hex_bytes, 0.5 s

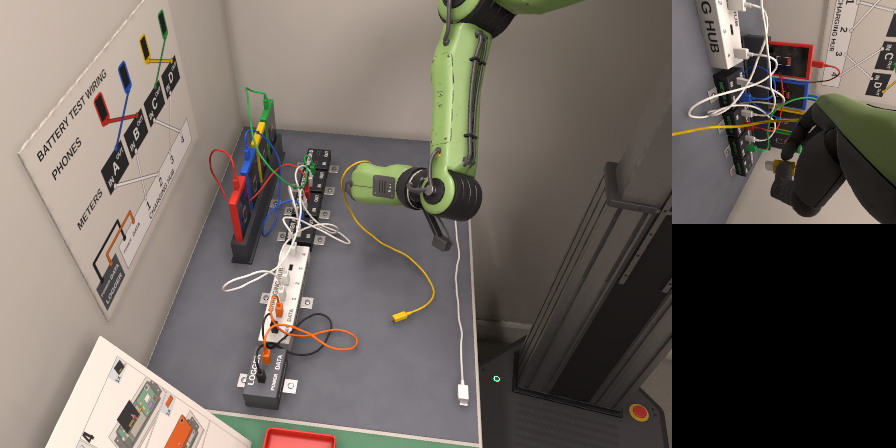R 65 666 732, 2 54 84, -100 0 3, 0, tips 18 36 107, 19 55 108, 7 45 64, -10 42 56. Base. Camera 824, 0 73 69, 100 0 0

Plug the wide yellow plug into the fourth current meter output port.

4DE94BCDC8056D9A61FFF800800800800800800800800800800800800800800800
